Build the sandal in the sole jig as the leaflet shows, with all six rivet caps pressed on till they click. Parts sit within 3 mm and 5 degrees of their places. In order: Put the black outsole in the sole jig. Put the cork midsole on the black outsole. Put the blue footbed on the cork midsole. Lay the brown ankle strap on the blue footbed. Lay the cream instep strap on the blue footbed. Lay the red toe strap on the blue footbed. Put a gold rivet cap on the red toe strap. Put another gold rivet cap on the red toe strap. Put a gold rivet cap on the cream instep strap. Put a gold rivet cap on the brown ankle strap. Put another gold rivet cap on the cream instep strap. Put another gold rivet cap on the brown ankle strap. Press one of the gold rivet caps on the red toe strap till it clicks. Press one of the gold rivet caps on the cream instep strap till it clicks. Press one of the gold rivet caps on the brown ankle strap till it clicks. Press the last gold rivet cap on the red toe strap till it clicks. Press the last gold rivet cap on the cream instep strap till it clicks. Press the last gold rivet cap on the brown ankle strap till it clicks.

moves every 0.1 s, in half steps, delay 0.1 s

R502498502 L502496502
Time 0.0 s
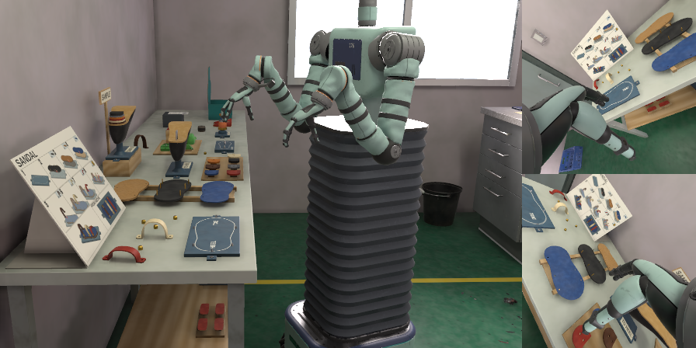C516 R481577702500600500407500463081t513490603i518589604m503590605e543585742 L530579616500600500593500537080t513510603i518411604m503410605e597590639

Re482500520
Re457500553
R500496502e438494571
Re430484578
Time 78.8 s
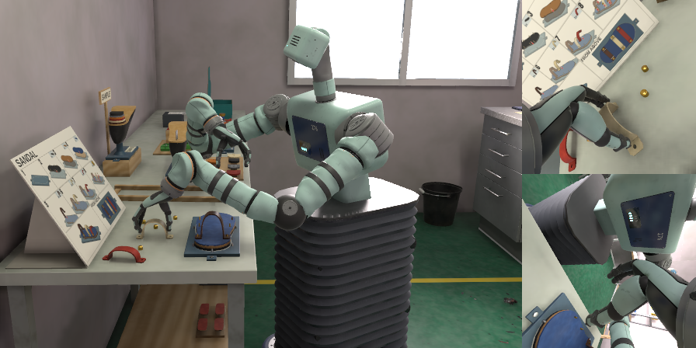C516 R480598627503586449600498504071t513497604i518581605m503581606e451601703 L429632579500600500600500502066t513498605i518415605m504423605e519613561

L504476500i500501500m500502500
L502462500t500497500m500503499
L502452500
L502452500m500503500
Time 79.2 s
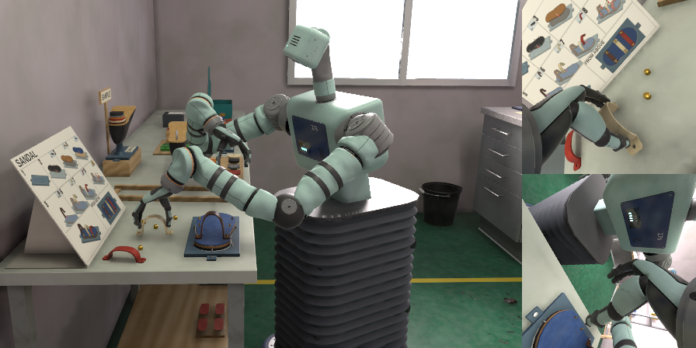C516 R480598627503586449600498504071t513497604i518581605m503581606e451601703 L429625579500600500600500502065t513497604i518416606m503423605e518610561

L502456502i500501500
L502474502
L502490500
hold
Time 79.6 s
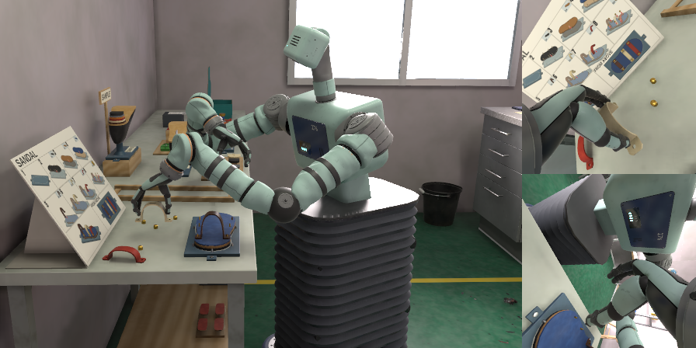C516 R480599627503586449600498504071t513497604i518581605m503581606e451601703 L429619579500600500600500502064t513497604i518417606m503423605e516608561

L504496500
L504496500
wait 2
L520494502
L540492505
L560490507
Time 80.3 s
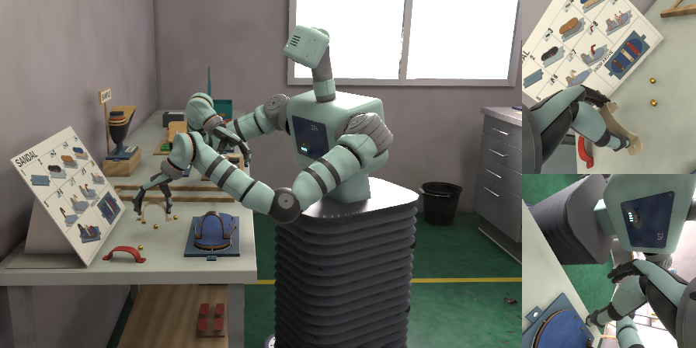C516 R479599627503586449600498504071t513497604i518581605m503581606e451601703 L432619579500600500600500502064t513497604i518417606m503423605e518610560

L576490508502502502500
L586488510
L590488510502502498500
L592488510
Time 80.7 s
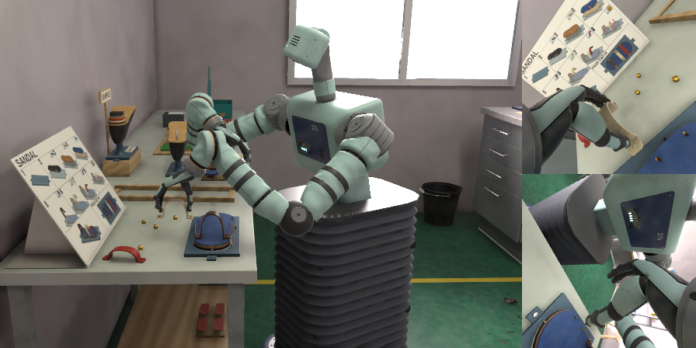C516 R480598627503586449600498504071t513497604i518581605m503581606e451601703 L448617581498600501600502501064t513497604i518417606m503423605e527618556

L590490510502502498500
L580496510
L566506509500502498500
L540518505500502498500
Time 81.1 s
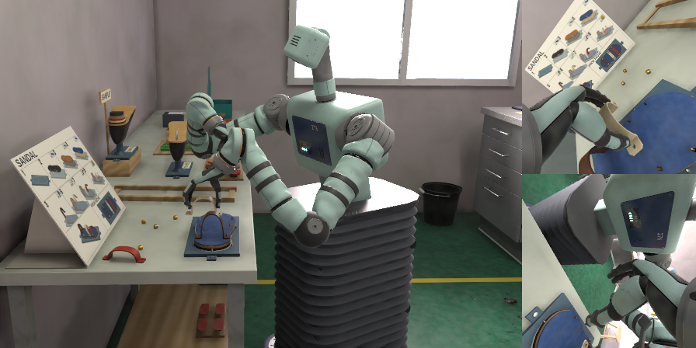C516 R480598627503586449600498504071t513497604i518581605m503581606e451601703 L466616583498600502600502500064t513497604i518417606m503423605e537623552

L518524504
L506514502
L502502500
hold
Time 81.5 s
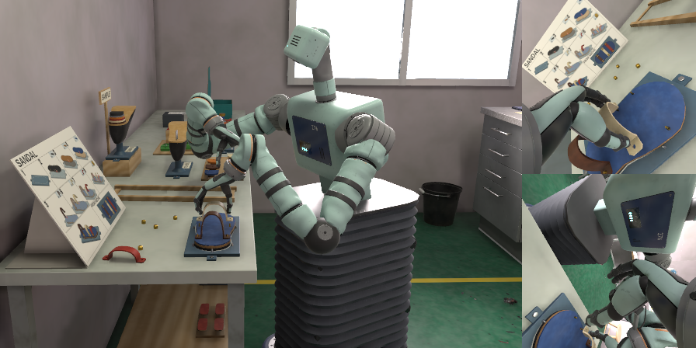C516 R480598627503586449600498504071t513497604i518581605m503581606e451601703 L470620584499600502600501499064t513497604i518417606m503423605e540625553

hold
hold
L502504500
L502514500e510514514
L502518500
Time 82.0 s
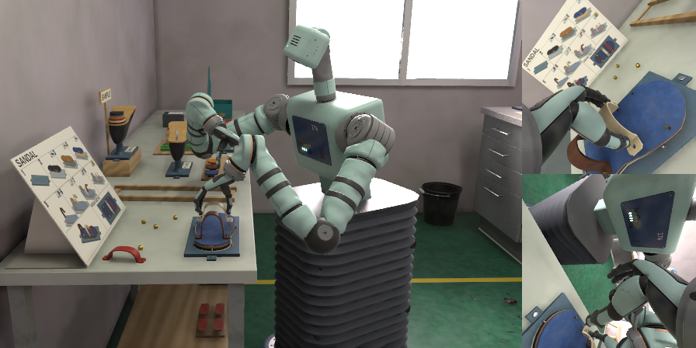C516 R480598627503586449600498504071t513497604i518581605m503581606e451601703 L470622584499600502600501499064t513497604i518417606m503423605e541627554

L502514502
L502508502
hold
Lt500499500m500501500
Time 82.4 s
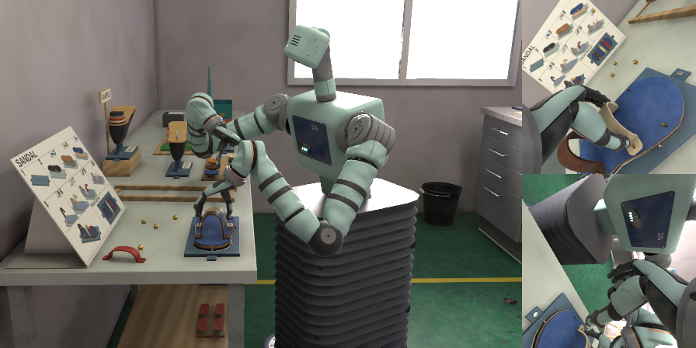C516 R480598627503586449600498504071t513497604i518581605m503581606e451601703 L470625584499600502600501499064t513497604i518417606m503423605e543628555

L502496500t500501500m500499500
Lt500502500i500498500m500498500
Lt500502500i500497500m500498500
Lt500503500i500497500m500497500
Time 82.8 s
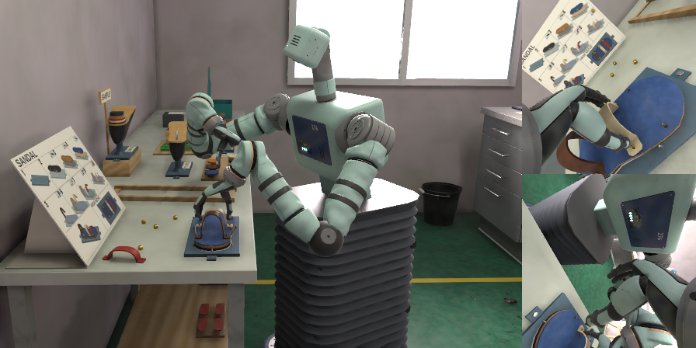C516 R480598627503586449600498504071t513497604i518581605m503581606e451601703 L470625584499600502600501499067t513498604i518416605m503421605e543628555

Lt500508500i500496499m500494500
Lt500507500i500498499
Li500499500
Li500502501
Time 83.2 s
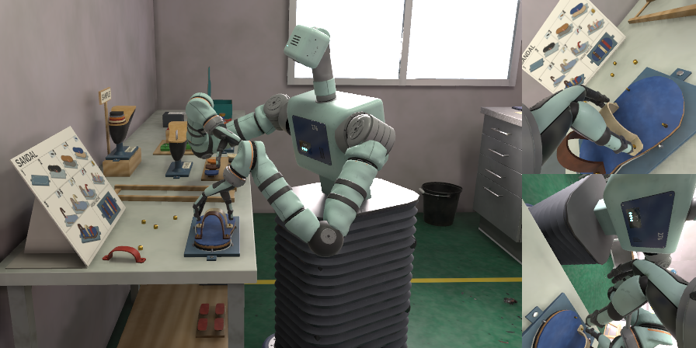C516 R480598627503586449600498504071t513497604i518581605m503581606e451601703 L470625584499600502600501499079t513506604i518412605m503416605e543628555

Li500503501
hold
hold
hold
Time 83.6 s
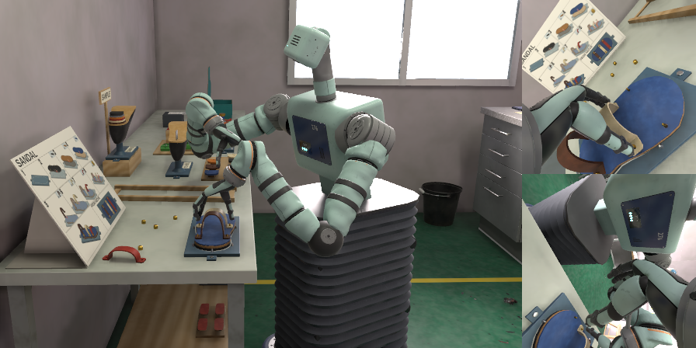C516 R480598627503586449600498504071t513497604i518581605m503581606e451601703 L470625584499600502600501499078t513506604i517417606m503415605e543628555

R498498504502508500500 L502476500
R494498506502516500500 L502454500
R488498508504524500500 L498440494
R486498510506530498500 L490436486t500503499i500495498m500496500
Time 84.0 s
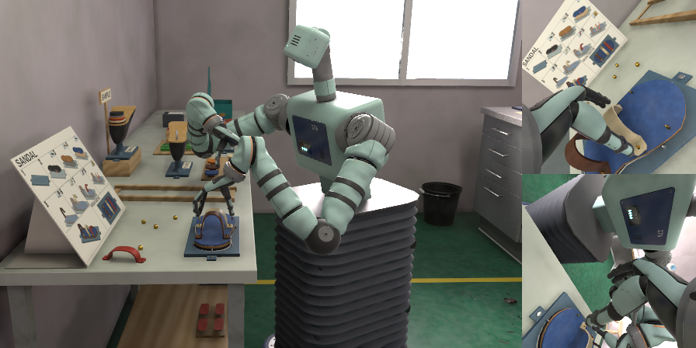C516 R478599627499587451600498495071t513497604i518581605m503581606e451601706 L470619583499600502600501499077t513506604i517417606m503415605e538623552

R484498512508532498500 L471436467i500494498e462454481
R482498512508534498500 L455440449t500503499e460456489
R482498510506534496500 L439458441496504500500e460464501
R482498510506534496500 L427478440492506502500
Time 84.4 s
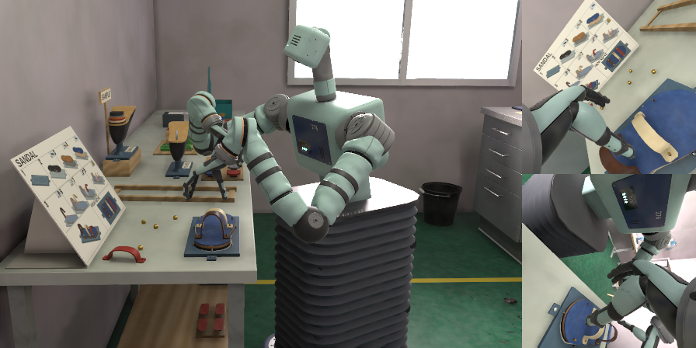C516 R474599630489590457595497470071t513497604i518581605m503581606e452600713 L461606575500600501600500499080t512509603i517414605m503412605e529613549

R482498512508536496500e505498524 L419490440488506502500
R482496512506536496500 L417498442486506502500
R482496510506534496500 L417508446486506502500
R482498510506534496500 L417518448484508502500
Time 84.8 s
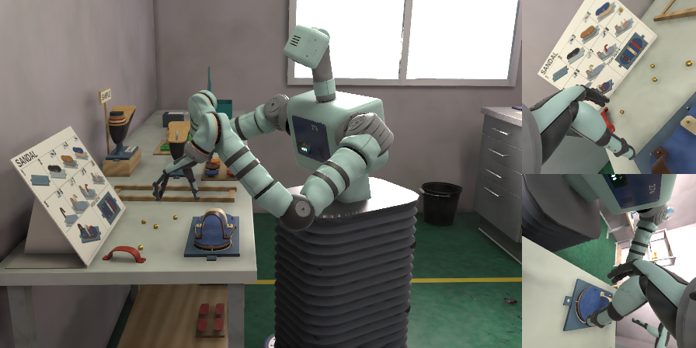C516 R469599633482592465584496445071t513497604i518581605m503581606e453598719 L443605562500600494600500494080t512510603i517413605m503411605e521606551

R482498510506534496500 L419534452482510504500
R480498512506534494500 L423546458480510504500
R480498512504534494500 L433550463482508504500
R482498510504534494500e506496518 L445552469484508504500
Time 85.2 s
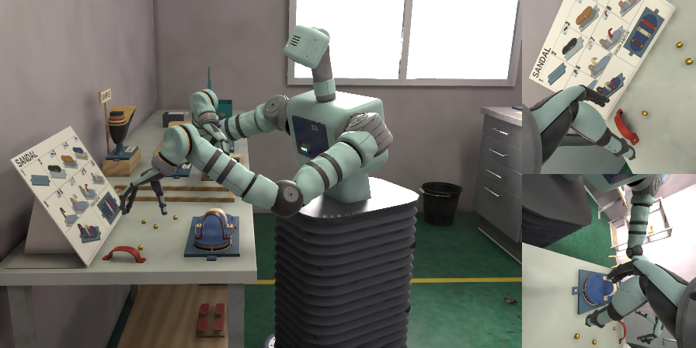C516 R464599636478594475566495425071t513497604i518581605m503581606e454595725 L425613551499598482599499487080t512510603i517413605m503411605e514598554

R482498510504534494500e504494514 L467546477
R482498510504534494500e504490516 L488536484494502504500
R482498510504534494500e504488516 L498522492
R482496510504534492500e504488516
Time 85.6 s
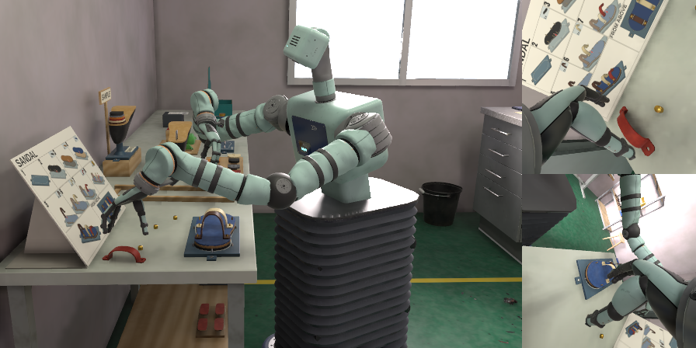C516 R459600639478596485541495409071t513497604i518581605m503581606e455593729 L418623546496597476599500484080t512510603i517413605m503411605e513597555

R480498512504534492500
R480498512504534494500
R480498510502534494500
R480498510502534494500
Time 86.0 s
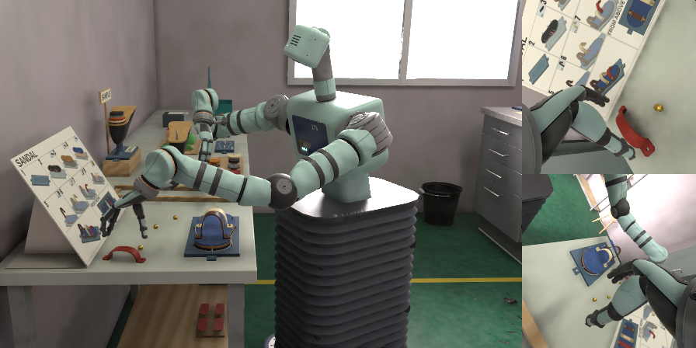C516 R455600641480598492519496402071t513497604i518581605m503581606e456589733 L418623546496597476599500484080t512510603i517413605m503411605e513597555

R480498510502536492500
R480496512502536492500
R480498512502534494500e500490506
R482498510500534494500e500494504
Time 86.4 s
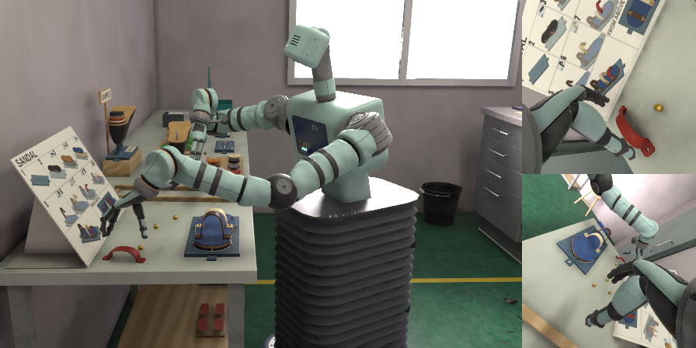C516 R450600644485599498491497400071t513497604i518581605m503581606e457585736 L418623546496597476599500484080t512510603i517413605m503411605e513598555

R480498510500534492500e502490506
R480496512500534494500e502486506
R482498512500534494500
R480498512500534492500
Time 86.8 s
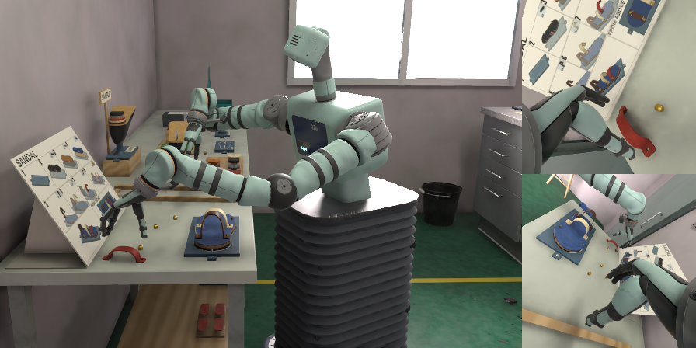C516 R444600647491600501462498407071t513497604i518581605m503581606e458582738 L418623546496597476599500484080t512510603i517413605m503411605e513597555

R478496512498534492500
R480498512498534494500
R482498512498534494500
R484498510498532494500
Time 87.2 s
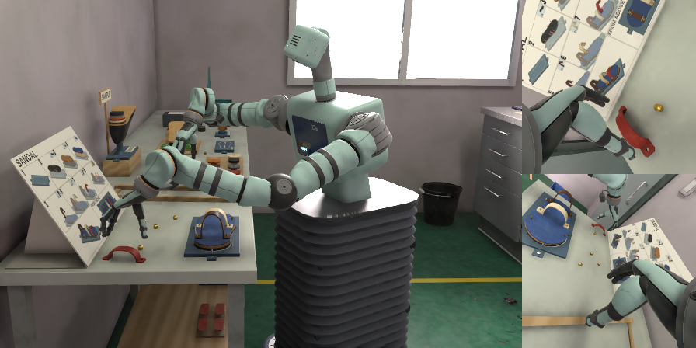C516 R440601650497600501442499419071t513497604i518581605m503581606e458578740 L418623546496597476599500484080t512510603i517413605m503411605e513597555

R488498508498524496500
R492496506498516498500
R496496502
hold
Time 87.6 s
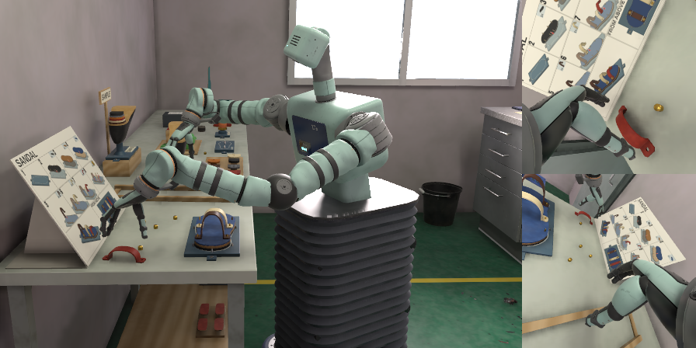C516 R437601652500600500429500429071t513497604i518581605m503581606e458576740 L418623546496597476599500484080t512510603i517413605m503411605e513597555

hold
L502514496
L500532494500498500500
L500536492
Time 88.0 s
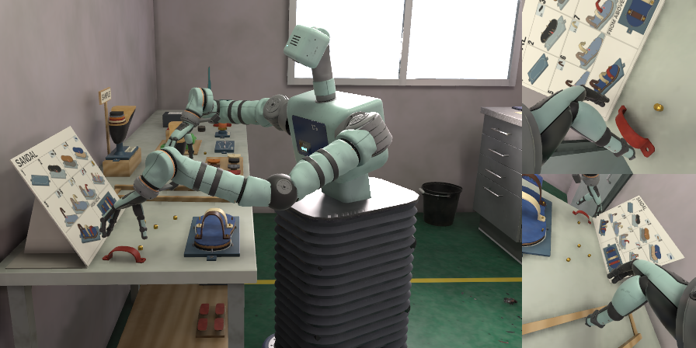C516 R437601651500600500429500429071t513497604i518581605m503581606e458576740 L417627546496597476599500484080t512510603i517413605m503411605e513598556

L502532492
L504528492
L504522494500500500500
L504512496
